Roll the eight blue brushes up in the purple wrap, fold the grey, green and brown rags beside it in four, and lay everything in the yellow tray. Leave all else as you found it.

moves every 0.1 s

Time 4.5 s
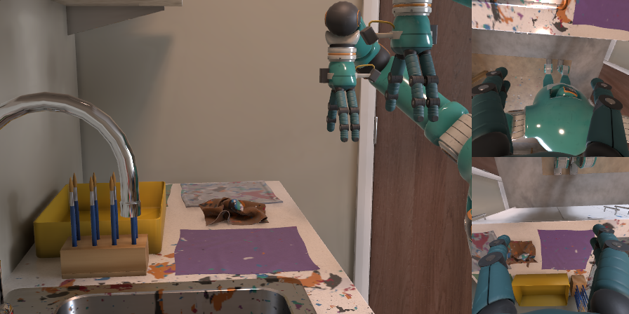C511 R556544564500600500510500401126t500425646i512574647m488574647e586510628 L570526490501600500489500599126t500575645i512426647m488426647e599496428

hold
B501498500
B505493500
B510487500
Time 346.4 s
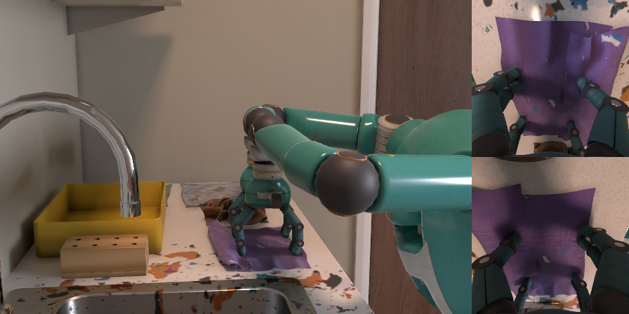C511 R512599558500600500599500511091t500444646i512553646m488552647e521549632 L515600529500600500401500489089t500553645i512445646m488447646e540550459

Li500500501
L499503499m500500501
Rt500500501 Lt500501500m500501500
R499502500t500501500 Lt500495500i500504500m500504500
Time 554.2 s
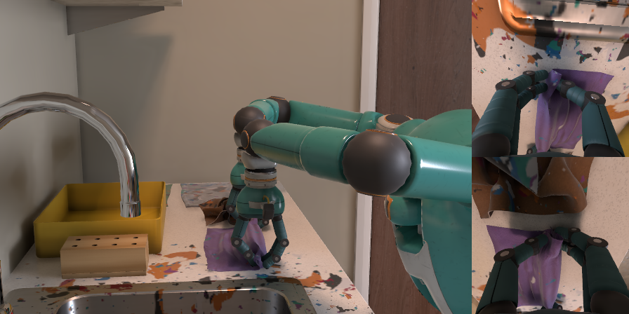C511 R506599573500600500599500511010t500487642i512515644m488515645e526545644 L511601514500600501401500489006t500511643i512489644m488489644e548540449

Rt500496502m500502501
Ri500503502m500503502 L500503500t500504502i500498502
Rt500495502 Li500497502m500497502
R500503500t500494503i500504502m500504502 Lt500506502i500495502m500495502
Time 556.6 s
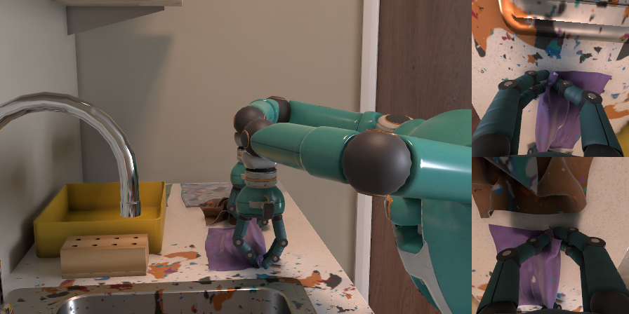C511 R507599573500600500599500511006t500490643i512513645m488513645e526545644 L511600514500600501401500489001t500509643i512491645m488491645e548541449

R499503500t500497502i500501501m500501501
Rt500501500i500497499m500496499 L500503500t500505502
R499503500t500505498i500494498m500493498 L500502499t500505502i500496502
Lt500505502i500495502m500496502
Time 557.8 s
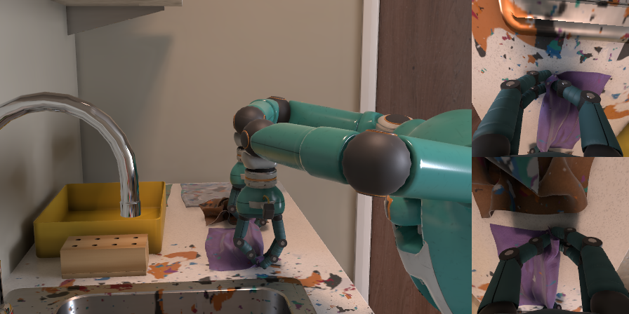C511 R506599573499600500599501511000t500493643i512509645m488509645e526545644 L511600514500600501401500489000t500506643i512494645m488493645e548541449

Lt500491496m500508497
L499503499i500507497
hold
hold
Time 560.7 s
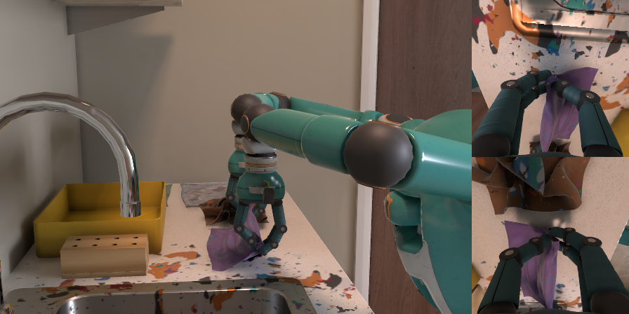C511 R506592573500600500599500511000t500493643i512508645m488508645e526542643 L511593514500600501401500489000t500506643i512494645m488494645e549538449

hold
hold
hold
R501498501 L500498500
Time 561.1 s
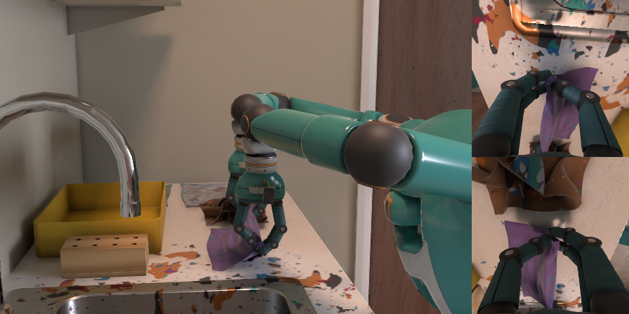C511 R506592573500600500599500511000t500493643i512508645m488508645e526542643 L511594514500600501401500489000t500506643i512494645m488494645e549538449

R502495501 L501495500
R502493500 L502493500
R502493500 L503493500
R502492500 L503492500
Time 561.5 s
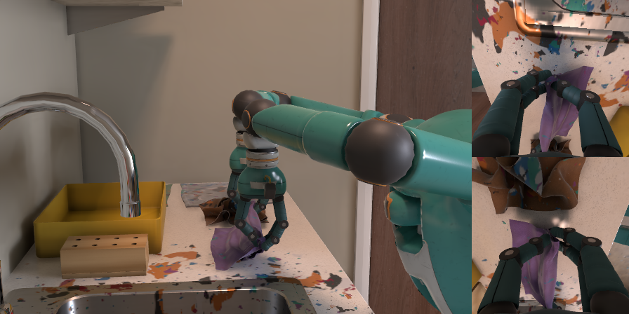C511 R506590573500600500599500511000t500493643i512508645m488508645e526541644 L512591514500600501401500489000t500506643i512494645m488494645e549536449

R502490500 L503491500
R502490500 L504491500
R502490501 L504490500
R503490501 L503489501
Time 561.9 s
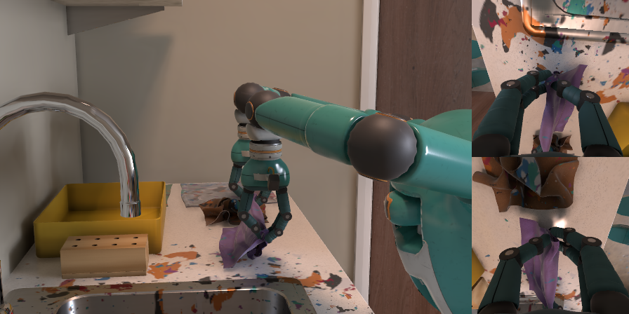C511 R507586573500600500599500511000t500493643i512508645m488508645e526539644 L513587514500600500401500489000t500506643i512494645m488494645e550535449

R503490500 L503490501
R503490500 L503491500
R502490500 L504491500
R502492500e503492501 L503491500
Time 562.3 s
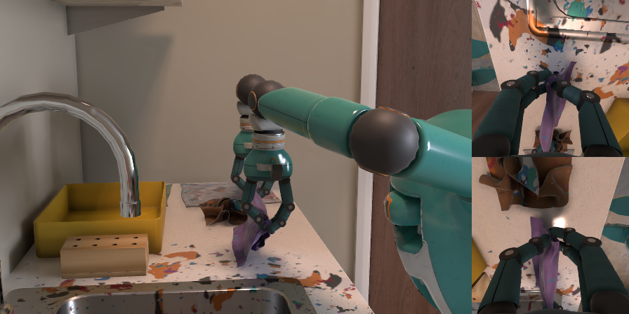C511 R509581573500600500599500511000t500493643i512508645m488508645e527537643 L515583514500600500401500489000t500506643i512494645m488494645e551533449

R502493500e502494501 L503492500
R502493500e501496500 L502494500
R501495500 L502495501
hold
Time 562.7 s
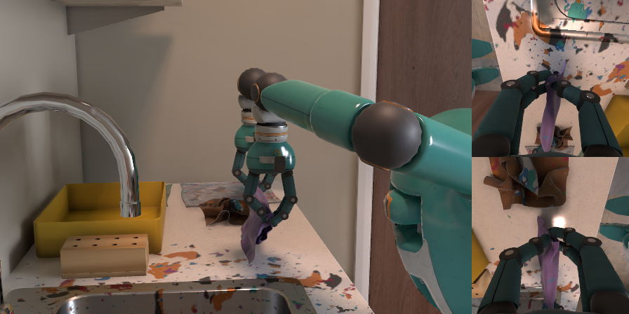C511 R509578573500600500599500511000t500493643i512508645m488508645e528535643 L516579514500600501401500489000t500506643i512494645m488494645e551531449

R500500500 L500500500
hold
hold
hold
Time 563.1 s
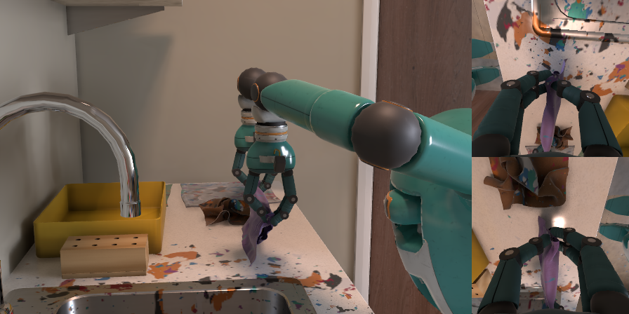C511 R509578573500600500599500511000t500493643i512508645m488508645e527535643 L516579514500600500401500489000t500506643i512494645m488494645e551531449

hold
R497502500 L497502500
R494504500 L494503499
R491505499 L491505499
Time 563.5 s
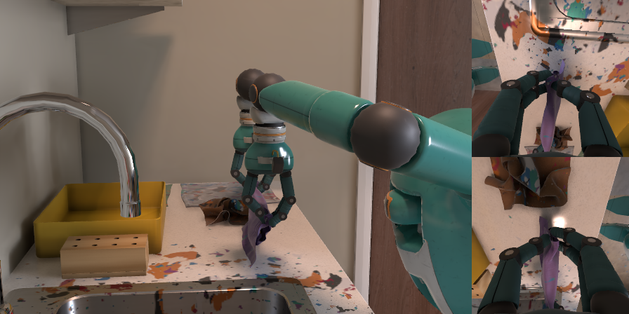C511 R508579573500600500599500511000t500493643i512508645m488508645e527535643 L515580514500600501401500489000t500506643i512494645m488494645e551531449

R489506499 L489505499
R488506499 L488505498
R487506499 L488505498
R487506498 L488506499
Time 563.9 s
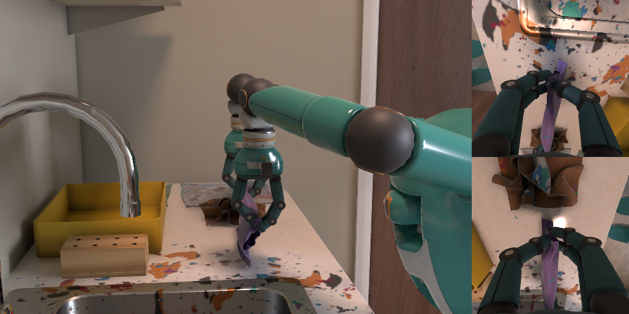C511 R503581573501600500599499511000t500493643i512508645m488508645e526537641 L510582513500600501401500489000t500506643i512494645m488494645e549533451

R486506498 L486506499
R486506498 L486506499
R486506499 L486506498
R485506499500500501500 L485505498
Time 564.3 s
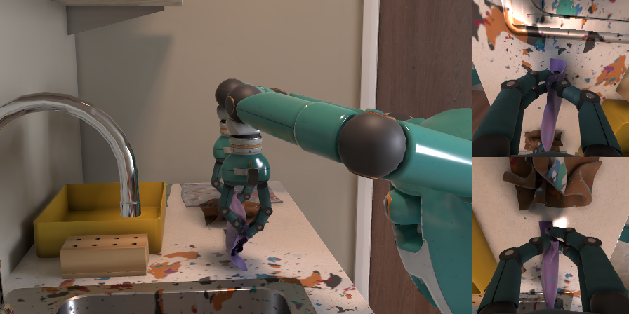C511 R497584572501600500599499511000t500493643i512508645m488508645e525539639 L504585513500600501401500489000t500506643i512494645m488494645e547535453

R485505498 L485505499
R486504498 L486505499
R487504499 L487504499
R487504499 L487503498
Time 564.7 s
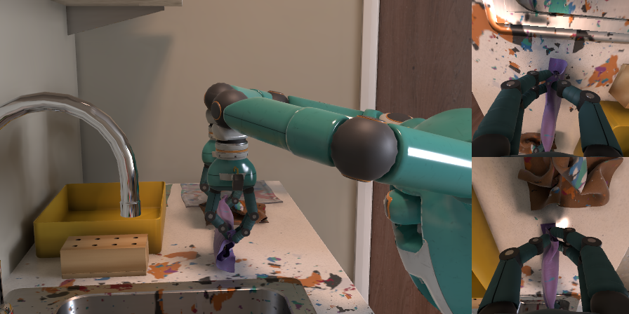C511 R490586571500600500599500511000t500493643i512508645m488508645e523541636 L497587512500600501401500489000t500506643i512494645m488494645e545537455

R486504499 L486504498
R487503499 L487504499
R488503499e499498495 L488503499
R490502499 L490502499
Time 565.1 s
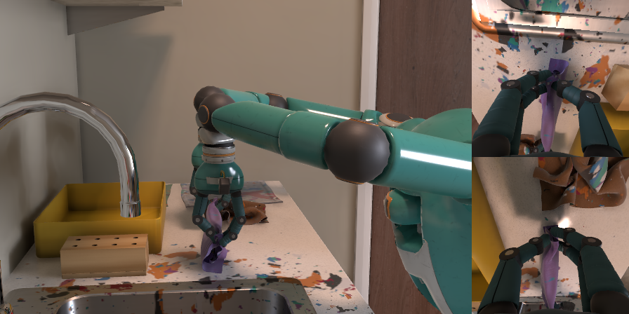C511 R485588571500600500599500511000t500493643i512508645m488508645e522541633 L491589511500600501401500489000t500506643i512494645m488494645e543538458

R492501499 L493502499
R495500499 L496500500
L498500500
hold
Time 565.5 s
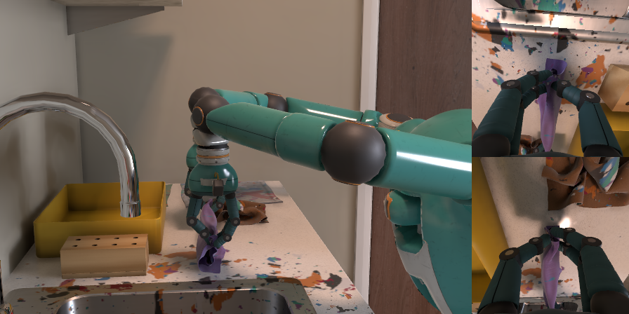C511 R482588570500600500599500511000t500493643i512508645m488508645e522541632 L489589511500600501401500489000t500506643i512494645m488494645e542539459

hold
hold
hold
R500502500499500502500 L500503500499500502500
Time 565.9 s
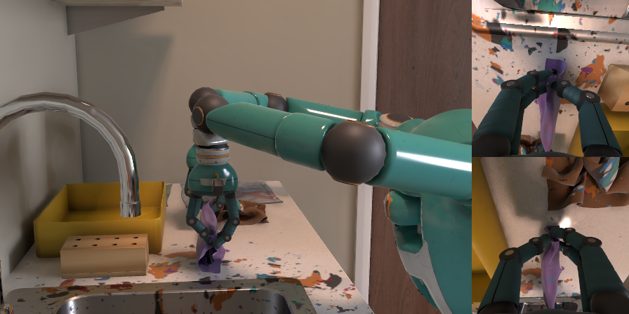C511 R483588570500600500599500511000t500493643i512508645m488508645e522541632 L489589511500600501401500489000t500506643i512494645m488494645e542539459

R500505500499500503500 L500505500499500503500
R500506500499500504500 L500506500499500504500e503499495
R500506500499500505500 L500506500500500505500e504497494
R502505500499500507500 L501505500500500507500
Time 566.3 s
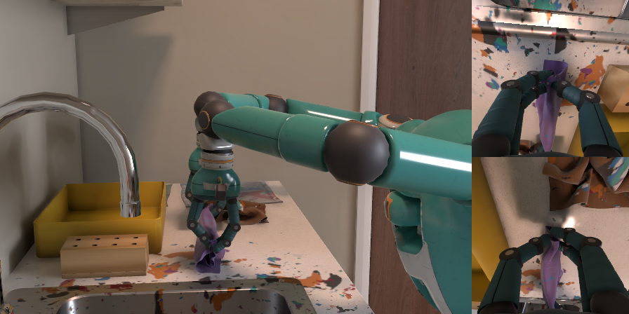C511 R482591570494600499599506511000t500493643i512508645m488508645e522543635 L489592511494600499401494490000t500506643i512494645m488494645e543538457

R504503500499500509500 L503503500499500509500
R506504501499500510500t500509496 L505504500499500510500
R506503501499500511500 L506503501499500511500
R506503501498500512500 L506503501499500512500
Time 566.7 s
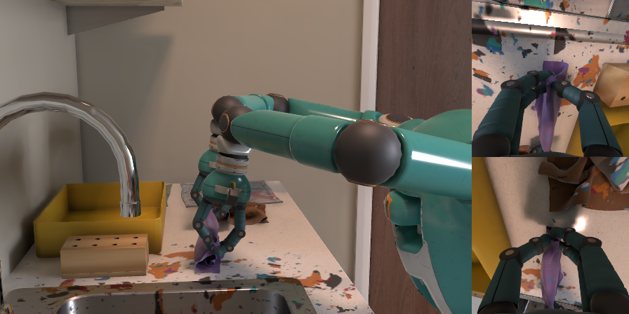C511 R484592570478598497597522511000t500493643i512508645m488508645e524543640 L491593511479598498403479490000t500506643i512494645m488494645e547538453

R507503501498500512500m500492497 L507502500499499512500
R507502501499500512500 L507502500499500512500
R507503500499500511500 L507503501498500512500
R507503501499500512500 L507503501499500512500
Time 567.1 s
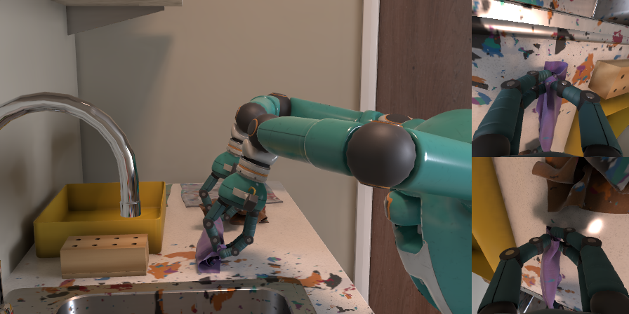C511 R486593571461592495591539510000t500493643i512508645m488508645e526543645 L493594512461592495409461490000t500506643i512494645m488494645e550537448

R508503501499500513500i500492497 L507502501499500513500
R508502501498500513500 L508502501499500514500
R508502501498500513500 L508503501499500514500
R508503501499500513500e502500504 L508503501498500513500
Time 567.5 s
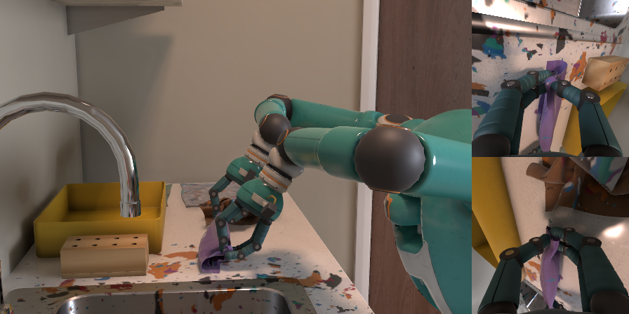C511 R489594571443582493582557509000t500493643i512508645m488508645e528544649 L496595512443582494419442491000t500506643i512494645m488494645e552539445

R508503501499500512500 L507502500498500512500
R506501501499500511500 L506502500499500510500
R505502501499500508500 L505502500499500508500
R503501500499500504500 L503501500
